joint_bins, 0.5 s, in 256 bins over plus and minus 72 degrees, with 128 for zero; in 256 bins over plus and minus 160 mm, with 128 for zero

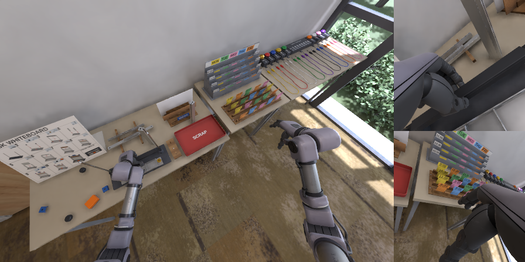R joints 8 35 117 30 -84 15, 500 -400 286, 0 0 -100, 100 0 0, 96, tips 15 -12 123, 26 105 124, 5 106 125, -16 106 122, -40 102 103. L joints -9 11 98 -11 -55 36, 436 380 75, 4 1 -100, -89 -46 -5, 16, tips 15 -31 124, 22 -63 125, 5 -62 125, -12 -43 55, -28 -40 50. Torso joints 532. Base. Head 0 63. Camera 223 0 885, 45 0 -89, 0 -100 0

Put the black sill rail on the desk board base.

128 128 128 128 128 128 255 128 128 128 128 128 128 128 128 128 128 128 128 128 128 128 128 127 123 127 133 129 4 128 128 128 128 128 128 128 128 128 128 128 128 128 128 128 128 128 128 128 128 128
